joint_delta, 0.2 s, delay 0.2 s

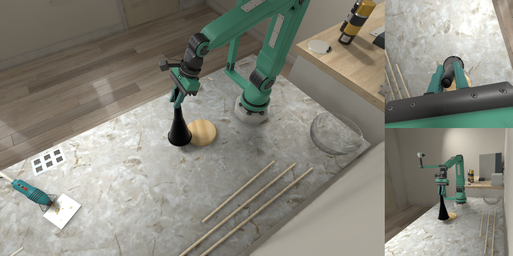R joints 5 -7 115 47 0, 411 -38 288, 42 -4 -90, -9 -100 0, 21. Camera 645 422 871, -32 -47 -82, -83 55 0

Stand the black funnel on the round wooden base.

R500329656515504496
